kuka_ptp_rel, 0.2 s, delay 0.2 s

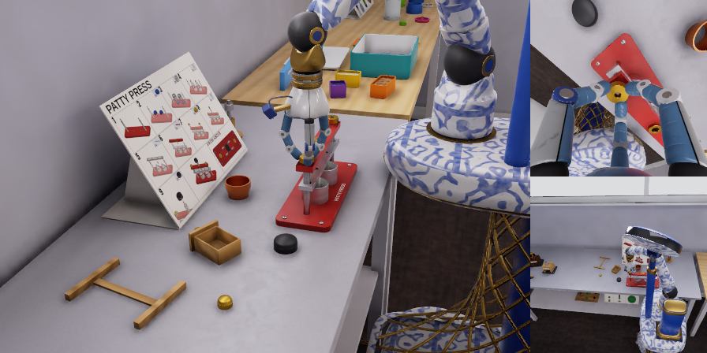R joints -55 22 -8 106 4 52 113, 353 326 152, 1 0 -100, 38 -93 0, 22, tips 0 -20 146, 15 10 145, -14 12 145. Torso joints 576. Base. Camera 59 1421 669, 30 -84 -45, -95 -32 -3

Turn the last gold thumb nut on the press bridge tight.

PTP_REL {A1 -0.07, A2 -0.89, A3 -0.08, A4 -0.59, A5 -0.18, A6 1.46, A7 0.13}
GRIP(24.3)
SET_thumb({thumb_x 0.0, thumb_y -6.0, thumb_z 1.8})
SET_index({index_x 7.1, index_y 2.0, index_z 2.4})
SET_middle({middle_x -5.6, middle_y 5.2, middle_z 2.4})
